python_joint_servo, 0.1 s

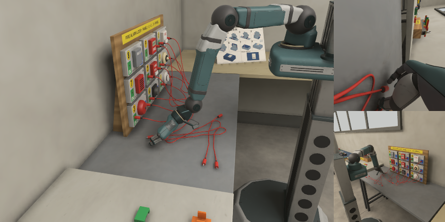R joints -37 79 87 -42 -61, 583 363 815, 71 -13 -69, 15 99 -3, 25, tips 15 20 124, 15 74 125, 7 44 74. Torso joints 796. Base. Camera 155 1236 1442, 34 -83 -45, -93 -36 -4
arm.servo_j([-0.642, 1.376, 1.525, -0.728, -1.071])
arm.gripper.move(0.025)
arm.move_thumb(0.015, 0.020, 0.124)
arm.move_index(0.015, 0.074, 0.125)
arm.move_middle(0.007, 0.044, 0.074)
torso.move(0.796)
base.move(0.000, 0.000, 0.000)

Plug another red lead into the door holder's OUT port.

arm.servo_j([-0.642, 1.384, 1.517, -0.728, -1.071])
arm.move_index(0.015, 0.075, 0.125)
arm.move_middle(0.007, 0.044, 0.075)
